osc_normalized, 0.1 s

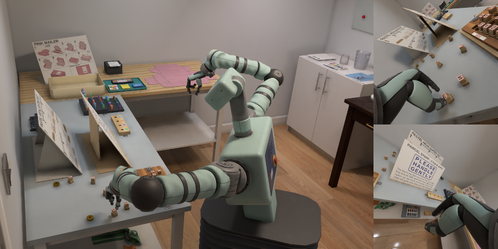R 398 -399 304, 0 0 -100, 100 0 0, 10, tips 13 23 104, 13 55 105, 5 36 62. L 513 217 54, -1 -1 -100, -87 50 0, 10, tips 12 -23 104, 13 -55 106, 5 -36 62. Base. Camera -40 1249 970, 24 -86 -44, -95 -29 5

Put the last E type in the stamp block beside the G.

[0.000, 0.000, 0.000, 0.000, 0.000, 0.000, 0.73, 0.000, 0.000, 0.000, 0.000, 0.000, 0.000, 0.000, 0.000, 0.000, 0.000, 0.002, -0.043, 0.000, 0.000, 0.000, 0.76, 0.000, 0.000, 0.000, 0.000, 0.000, 0.000, 0.000, 0.000, 0.000, 0.000, 0.000, 0.000]
